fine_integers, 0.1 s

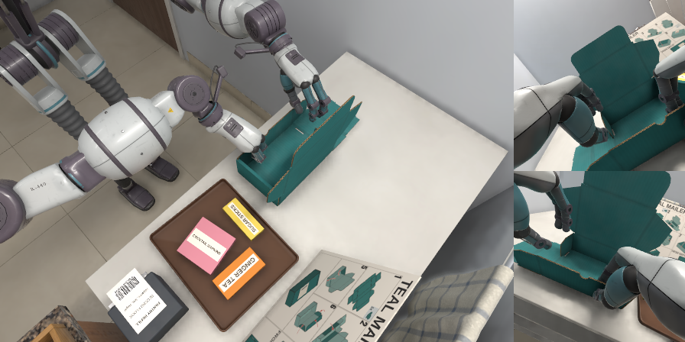R 657 88 45, 12 25 -96, 98 -16 8, 0, tips 22 49 152, 27 65 154, 7 65 154. L 729 229 114, 44 -16 -88, -85 24 -47, 41, tips 22 -28 153, 30 -88 154, 6 -89 155. Base. Camera 914 -289 820, -25 37 -89, 83 55 0
65675,8786,4455,-22709,-19610,-3895,0,2151,4856,15210,2673,6512,15375,666,6500,15426,72864,22887,11449,-16887,22505,-5961,4067,2154,-2760,15303,3020,-8849,15444,577,-8886,15469,0,0,0

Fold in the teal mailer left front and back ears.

65423,8770,2828,-22717,-19584,-3662,0,2637,8108,13720,2909,4343,14374,701,5149,14765,67954,25665,10349,-16724,23374,-5920,4060,2163,-2747,15306,2973,-8878,15461,575,-8865,15470,4,7,2
